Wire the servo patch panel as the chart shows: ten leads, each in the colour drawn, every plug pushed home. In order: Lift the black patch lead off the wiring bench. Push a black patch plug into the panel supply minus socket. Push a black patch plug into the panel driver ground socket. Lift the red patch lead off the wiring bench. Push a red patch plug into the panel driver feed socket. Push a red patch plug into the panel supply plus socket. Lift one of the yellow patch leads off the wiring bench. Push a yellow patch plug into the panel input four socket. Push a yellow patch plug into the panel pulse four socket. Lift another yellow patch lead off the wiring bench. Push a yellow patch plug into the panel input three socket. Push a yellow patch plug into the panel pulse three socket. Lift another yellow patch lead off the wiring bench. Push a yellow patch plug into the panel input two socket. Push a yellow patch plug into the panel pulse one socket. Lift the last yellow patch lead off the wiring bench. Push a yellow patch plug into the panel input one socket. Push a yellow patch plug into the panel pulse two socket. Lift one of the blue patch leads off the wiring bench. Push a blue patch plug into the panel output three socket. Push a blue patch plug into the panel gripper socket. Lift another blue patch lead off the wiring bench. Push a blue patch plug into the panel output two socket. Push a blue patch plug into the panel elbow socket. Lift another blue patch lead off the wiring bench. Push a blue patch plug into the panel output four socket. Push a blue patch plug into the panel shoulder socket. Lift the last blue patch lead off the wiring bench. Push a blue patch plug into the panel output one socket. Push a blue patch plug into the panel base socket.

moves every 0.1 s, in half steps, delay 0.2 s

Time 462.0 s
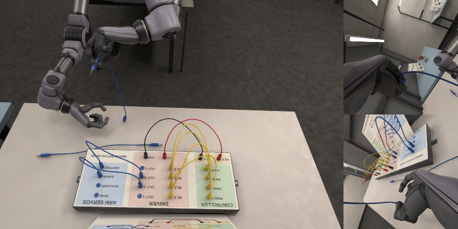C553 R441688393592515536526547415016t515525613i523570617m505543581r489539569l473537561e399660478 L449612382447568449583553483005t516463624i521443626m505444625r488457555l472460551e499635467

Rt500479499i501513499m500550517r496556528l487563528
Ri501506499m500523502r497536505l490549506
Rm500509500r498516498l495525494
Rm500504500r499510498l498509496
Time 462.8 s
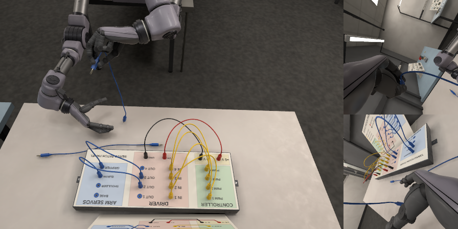C553 R441688393592515536526547415096t515488623i526606624m505606626r484606622l460601604e399660478 L449612382447568449583553483005t515464625i521443626m505444625r488457555l472460551e499635467

hold
Lt503481493i499512495m500509495
hold
hold
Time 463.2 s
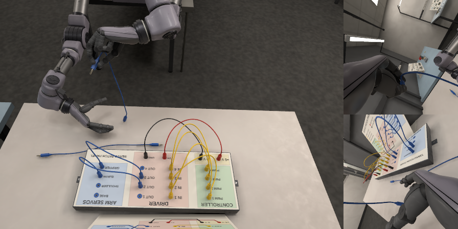C553 R441688393592515536526547415096t515488623i526606624m505606625r484606621l460602603e399660478 L449612382447568449583553483005t515464625i521443626m505444625r488457555l472460551e499635467

Lt503480492
Lt503479492i499513495m500510495
hold
hold
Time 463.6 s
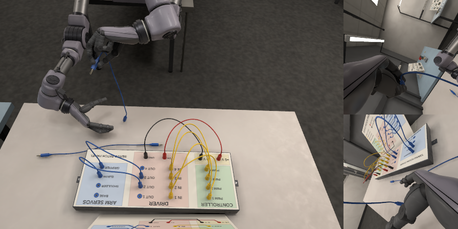C553 R441688393592515536526547415096t515488623i526606624m505606625r484606621l460602603e399660478 L449612382447568449583553483005t515463624i521443626m505444625r488457555l472460551e499635467

Lt503478491m500510494
Li499514494m500511494
Lt504477491
hold
Lt504477490
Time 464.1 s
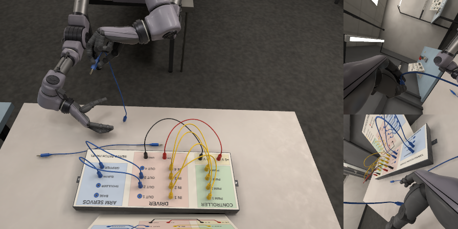C553 R441688393592515536526547415096t515488623i526606624m505606625r484606621l460602603e399660478 L449612382447568449583553483005t515463624i521443626m505444625r488457555l472460551e499635467

hold
hold
Li499515494m500512494
hold
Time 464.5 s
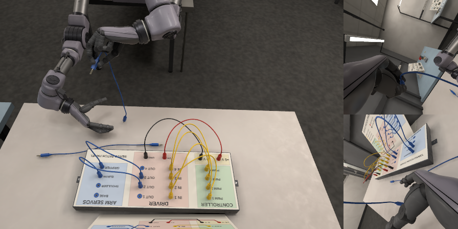C553 R441688393592515536526547415096t515488623i526606624m505606625r484606621l460602603e399660478 L449612382447568449583553483004t515463624i521443626m505444625r488457555l472460551e499635467

hold
hold
hold
hold
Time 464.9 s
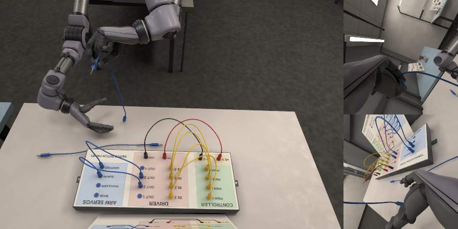C553 R441688393592515536526547415096t515488623i526606624m505606625r484606621l460602603e399660478 L449612382447568449583553483004t515463624i521443626m505444625r488457555l472460551e499635467

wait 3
R498502500496500502500t500509502i499494501m500497500r500496500l500498501
R498504500492498506500t500513502i499491501m500493500r501493500l501495502
R494506500486494508500t500515502i499489501m500490500r501490500l502493503
R494508500478490512500t500513500i499490500m500490500r501490500l501494503
